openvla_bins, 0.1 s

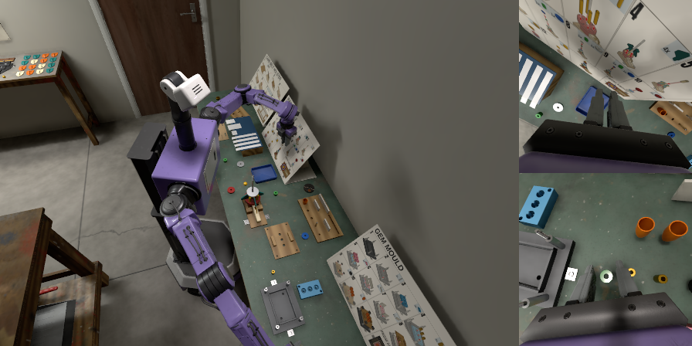R 153 643 968, 43 23 87, 62 63 -47, 38. L 135 -160 1383, 3 57 82, 68 59 -44, 13. Base. Camera 1171, 4 -63 -78

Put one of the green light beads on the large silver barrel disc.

128 128 128 128 128 128 0 128 128 128 128 128 128 35 128 128 128
